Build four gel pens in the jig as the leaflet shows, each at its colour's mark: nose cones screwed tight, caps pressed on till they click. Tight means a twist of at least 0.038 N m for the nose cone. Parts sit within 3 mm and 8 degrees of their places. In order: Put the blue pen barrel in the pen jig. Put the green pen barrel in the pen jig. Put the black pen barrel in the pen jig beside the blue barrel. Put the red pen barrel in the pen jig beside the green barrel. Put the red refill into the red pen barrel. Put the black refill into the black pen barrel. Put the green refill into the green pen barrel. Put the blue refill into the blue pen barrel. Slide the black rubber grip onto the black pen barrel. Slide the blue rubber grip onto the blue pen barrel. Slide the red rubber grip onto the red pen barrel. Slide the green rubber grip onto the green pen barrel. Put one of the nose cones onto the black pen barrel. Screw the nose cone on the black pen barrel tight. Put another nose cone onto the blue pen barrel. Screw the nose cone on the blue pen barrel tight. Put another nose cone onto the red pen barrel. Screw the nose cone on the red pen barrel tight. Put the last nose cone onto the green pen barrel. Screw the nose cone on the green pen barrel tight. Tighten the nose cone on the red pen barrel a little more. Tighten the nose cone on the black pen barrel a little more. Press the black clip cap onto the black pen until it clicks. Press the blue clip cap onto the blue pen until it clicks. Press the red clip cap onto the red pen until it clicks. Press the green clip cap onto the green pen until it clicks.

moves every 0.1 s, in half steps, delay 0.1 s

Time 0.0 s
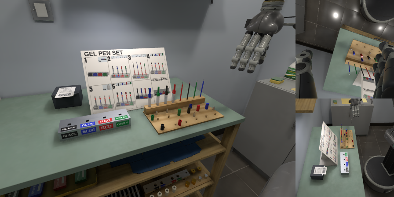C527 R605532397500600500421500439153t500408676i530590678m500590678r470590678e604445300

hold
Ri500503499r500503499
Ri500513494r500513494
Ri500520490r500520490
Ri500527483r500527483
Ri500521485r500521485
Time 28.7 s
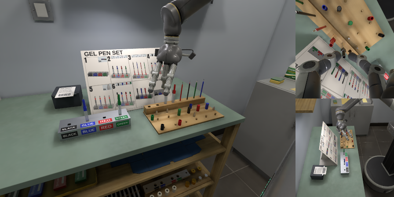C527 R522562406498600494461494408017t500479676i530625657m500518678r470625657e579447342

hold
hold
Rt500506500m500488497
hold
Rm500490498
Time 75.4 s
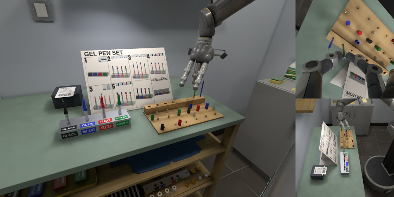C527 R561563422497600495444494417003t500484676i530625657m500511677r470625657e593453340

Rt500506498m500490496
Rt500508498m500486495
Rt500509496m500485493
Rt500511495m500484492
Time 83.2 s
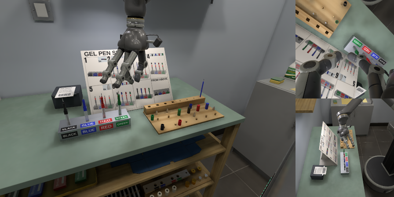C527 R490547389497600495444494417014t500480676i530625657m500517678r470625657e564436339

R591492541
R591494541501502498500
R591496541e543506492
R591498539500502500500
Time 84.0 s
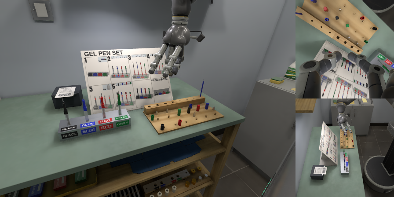C527 R530545407496600495442494419014t500480676i530625657m500517678r470625657e583437335

R591504541e531524501
R591506541501502498500e526524503
R590510540e522526505
R588514539501502498500e521530507
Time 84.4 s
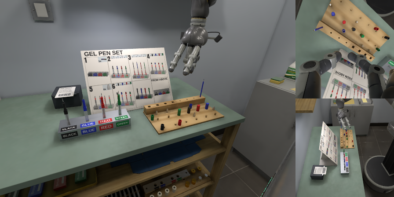C527 R551546417496600495441494420014t500480676i530625657m500517678r470625657e590442335

R581518536
R569524532
R544524520
R520520509
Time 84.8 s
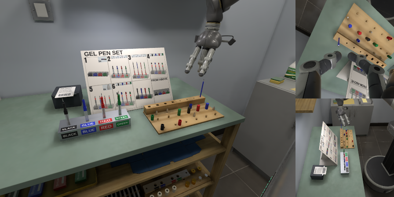C527 R569550425496600495440494420014t500480676i530625657m500517678r470625657e594449337

R508512502
R502504501
hold
hold
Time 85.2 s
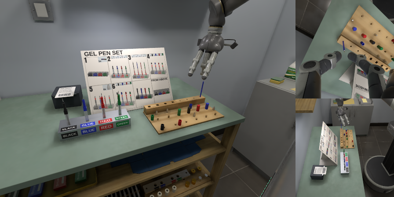C527 R572553426496600495440494420014t500480676i530625657m500517678r470625657e594451338

R498508499
R497518496
R497526496
R498528499
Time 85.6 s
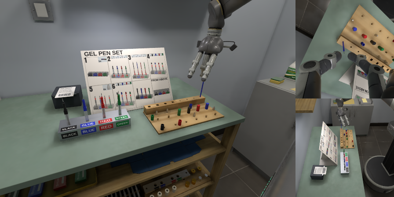C527 R571556426497600495440494420014t500480676i530625657m500517678r470625657e595452339

R498530499
R498526499
R500520500
R500514500
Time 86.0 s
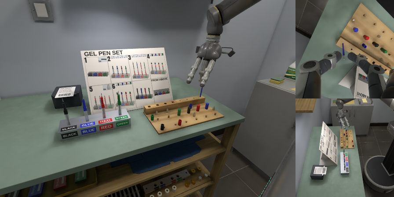C527 R571562426497600495440494420014t500480676i530625657m500517678r470625657e595455340

R500508500
hold
hold
Rt500507500m500489497
hold
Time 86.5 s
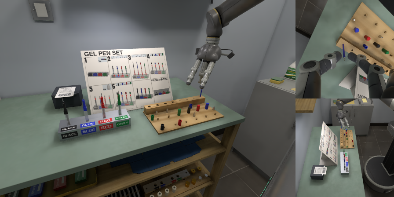C527 R571563426497600496440494420014t500480676i530625657m500517678r470625657e595456340

hold
Rt500504500m500494498
Rt500506499m500490497
Rt500509499m500487496
Rt500510498m500486495
Rt500512496m500484493
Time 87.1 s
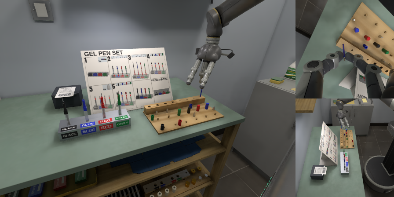C527 R571563426497600496440494420001t500486677i530625657m500510677r470625657e595456340

Rt500512494m500483492
hold
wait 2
R500488500
R500474500
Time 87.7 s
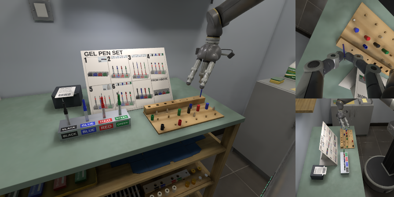C527 R571563426497600496440494420000t500487677i530625657m500510677r470625657e595456340

R500460500e502484492
R496450498e501478489
R486446492e495468488
R468446487e491464488
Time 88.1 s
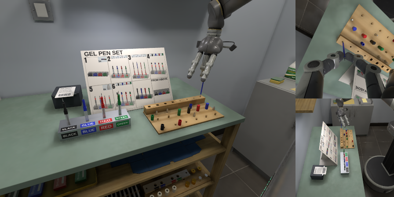C527 R571554425497600496440495420000t500487677i530625657m500510677r470625657e595452338

R443448475
R423452466
R413456463
R409462461
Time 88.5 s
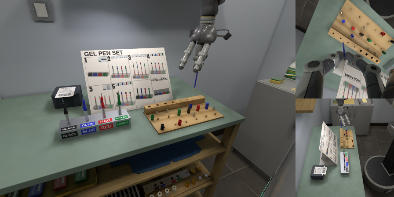C527 R557543419497600496440495420000t500487677i530625657m500510677r470625657e592442335

R409466461e473468492
R409468461e474474493
R408470460
R406472459
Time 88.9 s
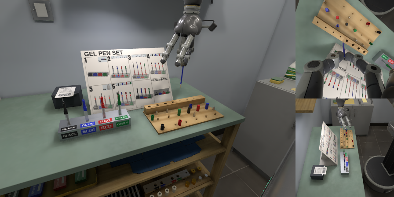C527 R537535411497600496440495420000t500487677i530625657m500510677r470625657e586434332

R405474461
R408476460
R408476460e465486501
R406478459e464490503
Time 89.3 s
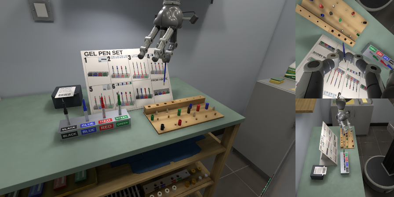C527 R516530402497600496440495420000t500487677i530625657m500510677r470625657e577428331

R406480459e460490503
R405482461
R406482459499500502500
R406484459
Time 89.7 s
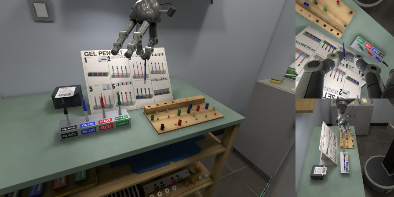C527 R495525393497600496440495420000t500487677i530625657m500510677r470625657e568426332

R406486459
R403490460e448504508
R403494460e447510509
R406496459e442510507
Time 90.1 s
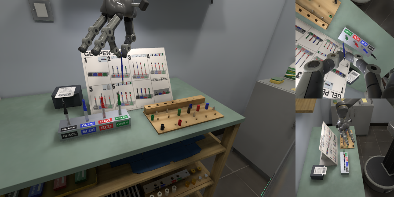C527 R476523385497600495440494420000t500487677i530625657m500510677r470625657e556426333

R406500459e439512507
R406508459e439518507
R415520464e441522508
R430530470e450524509
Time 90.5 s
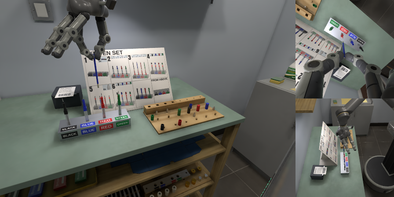C527 R453524374497600495440494420000t500487677i530625657m500510677r470625657e542429334

R458530481e468520508
R482526492e487514507
R496516498e499508506
hold
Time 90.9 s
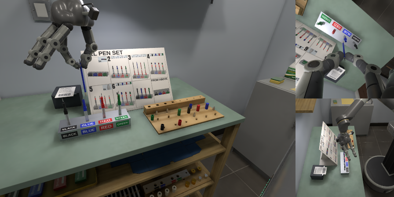C527 R445530371497600495440494420000t500487677i530625657m500510677r470625657e534433336

hold
hold
R497500496
R493500492
R491504488
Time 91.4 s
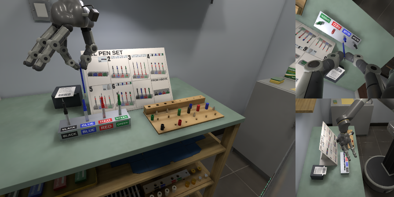C527 R444530370496600495440494420000t500487677i530625657m500510677r470625657e534433336

R492506489
R496508495
R498510499
R500510500
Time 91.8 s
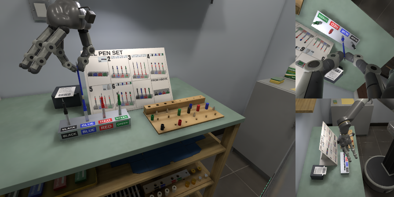C527 R443532369496600495440494420000t500487677i530625657m500510677r470625657e533434336

R501506498
R500502500
R500500500
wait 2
R500508500
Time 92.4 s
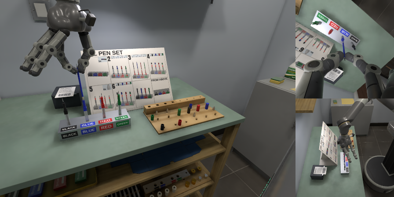C527 R443533369496600495440494420000t500487677i530625657m500510677r470625657e533434336

R500516500
R499524502
R499530502
R500538500
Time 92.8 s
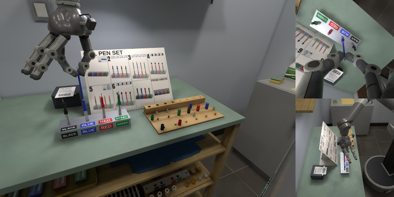C527 R443535369496600495440494420000t500487677i530625657m500510677r470625657e532436337

R500544500
R500554500
R500558500e495532518
R500558500e496532516
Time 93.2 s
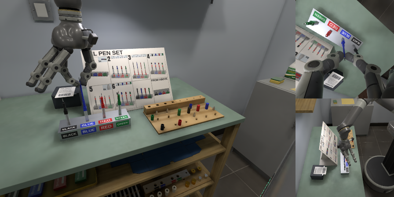C527 R442544369496600495440494420000t500487677i530625657m500510677r470625657e531440339

R500550500e495526513
R500536500
R501522498
R500510500
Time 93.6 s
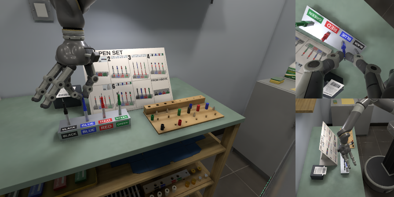C527 R442557369497600495440494420000t500487677i530625657m500510677r470625657e529446342

hold
hold
Rt500501499m500497498
Rt500500499m500499500
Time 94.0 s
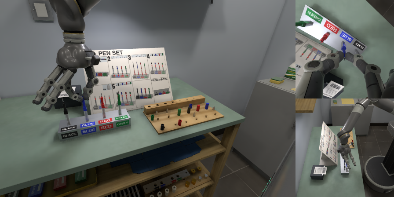C527 R442559369496600495440494420000t500486677i530625657m500510677r470625657e529447343

Rt500499500m500501500
Rt500499500m500502500
Rt500498500m500503500
Rt500496500m500504500
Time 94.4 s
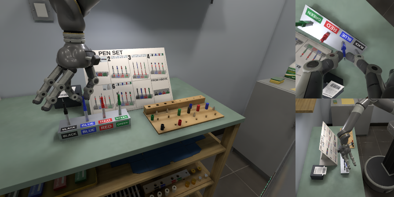C527 R442558369496600495440494420005t500484677i530625657m500512678r470625657e529447343

Rt500491499m500509500
Rt500493499
hold
hold
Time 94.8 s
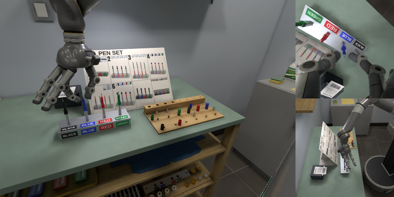C527 R442558369496600495440494420019t500478676i530625657m500519678r470625657e529447343

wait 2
R501498498
R500486500
R502474501
R507464499
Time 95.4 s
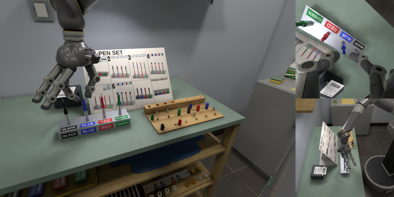C527 R442556369496600495440494420022t500476676i530625657m500521678r470625657e529446342

R519460499500504500500
R547466498500518500500
R576474499498536499500
R591484497498554499500e571456482
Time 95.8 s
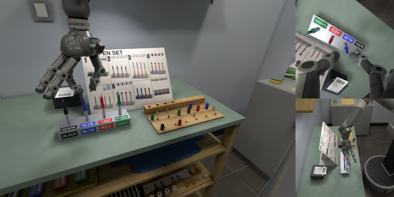C527 R450549368496600496432494427022t500476676i530625657m500521678r470625657e535439340

R592492498500568500500e572456478
R589498496500574500500
R587502496498574499500
R587508496498572499500
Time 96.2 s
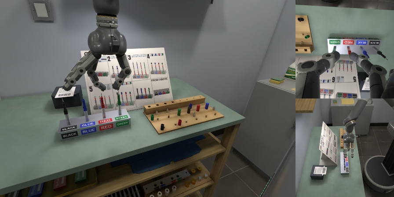C527 R470547368494600499405494470022t500476676i530625657m500521678r470625657e550428335

R588512498498572499500
R591518497498568499500e541472472
R598526497500560500500
R598536497500538500500
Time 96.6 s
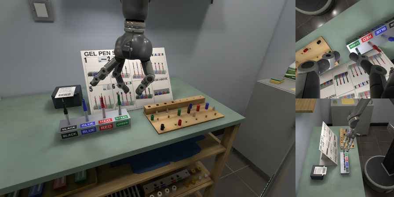C527 R490551368494600502403494523022t500476676i530625657m500521678r470625657e559420328

R593544497498516499500
R582558497
R569570499500500500500
R551578499e513534530
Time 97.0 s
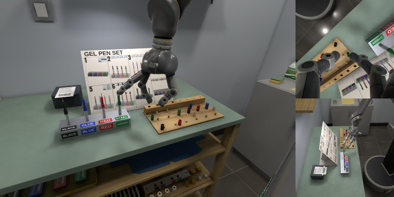C527 R510562367494600502407494535022t500476676i530625657m500521678r470625657e567420326

R533576498e501538535
R516558500e492530527
R504536500e490518518
R500514500e492508507
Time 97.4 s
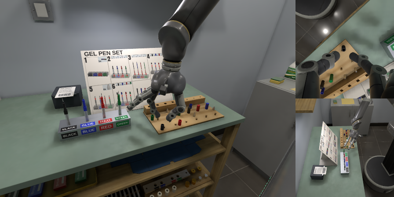C527 R516577367494600501407494535022t500476676i530625657m500521678r470625657e569428333

Re496502500
hold
hold
R500508500
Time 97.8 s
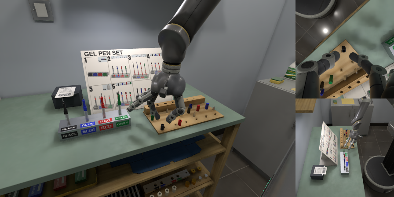C527 R516578367494600502407494535022t500476676i530625657m500521678r470625657e568429334

R500518500
R499524502
R499526502
R500528500
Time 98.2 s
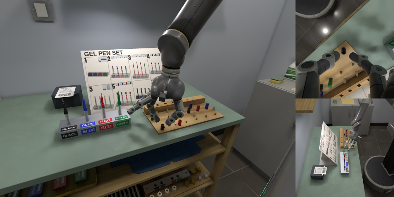C527 R516582367494600502407494535022t500476676i530625657m500521678r470625657e567431335

R499524497
R500518500
R502514501
hold
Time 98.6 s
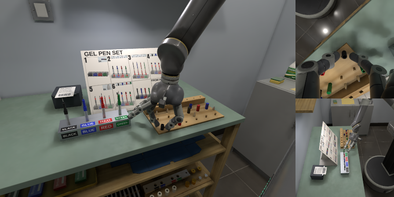C527 R516587367494600502407494535022t500476676i530625657m500521678r470625657e565434338

hold
hold
hold
Rt500507500m500492501
hold
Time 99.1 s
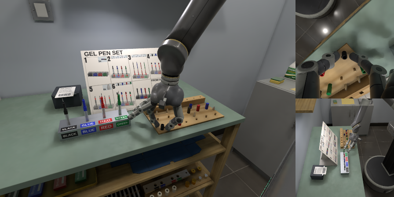C527 R516587367494600502407494535022t500476676i530625657m500521678r470625657e564434338

Rm500491500
hold
Rt500504500m500492498
Rt500506499m500489497
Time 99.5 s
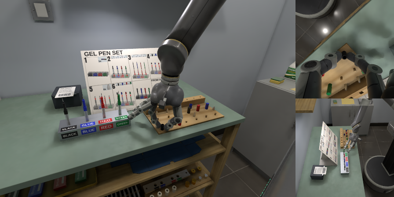C527 R516587367494600502407494535010t500481676i530625657m500514679r470625657e564434338

Rt500507499m500487497
Rt500508498m500486496
Rt500509497m500485494
Rt500509496m500487494
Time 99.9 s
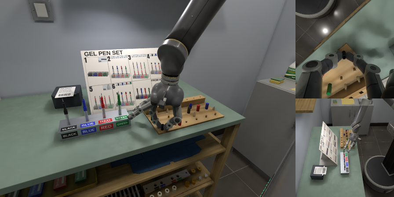C527 R516587367494600502407494535006t500483677i530625657m500511680r470625657e564434338

hold
hold
R498488499
R498474499
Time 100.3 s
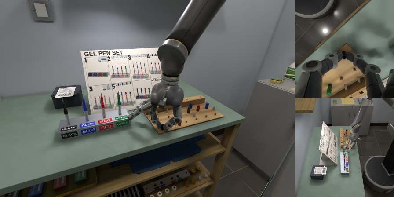C527 R516587367494600502407494535005t500484676i530625657m500511679r470625657e564434338

R498452499
R494434499499502497500e519462469
R482418499
R468410500497500496500
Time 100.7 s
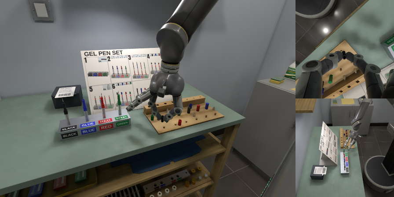C527 R515575367495600502407495536005t500484676i530625657m500511679r470625657e567428333

R451414498496500495500
R436422496497502494500
R423434499497502494500
R412442497497500494500
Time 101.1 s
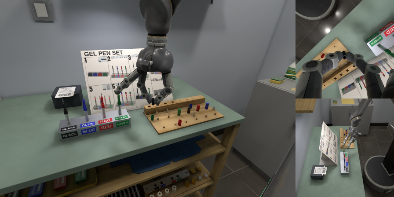C527 R503557367499600501407499537005t500484676i530625657m500511679r470625657e563419326

R406454496497500494500e447504509
R403464497497502494500
R402474496497502494500
R399480497497500494500
